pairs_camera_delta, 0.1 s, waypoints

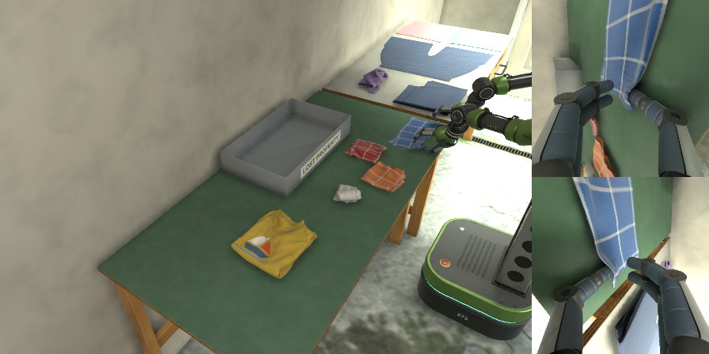R 759 -251 1828, -67 19 72, -44 -88 -18, 19, tips 0 -19 145, 12 17 146, -12 18 147. L 634 -141 1701, -60 14 79, 54 79 28, 20, tips 0 19 145, 12 -18 146, -12 -17 146. Base. Camera 1004, -4 -78 -62

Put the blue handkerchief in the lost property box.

R: position x=-3 y=-6 z=-1 rotation rx=-0.1 ry=+0.2 rz=-0.2 grip=+6 thumb thumb_x=+0 thumb_y=-4 thumb_z=+0 index index_x=+0 index_y=+4 index_z=+0 middle middle_x=+0 middle_y=+3 middle_z=+0 | L: position x=-4 y=-6 z=-1 grip=+7 thumb thumb_x=+0 thumb_y=+4 thumb_z=+0 index index_x=+0 index_y=-3 index_z=+0 middle middle_x=+0 middle_y=-4 middle_z=+1 | base forward=+0 left=+0 turn_left=+0.0
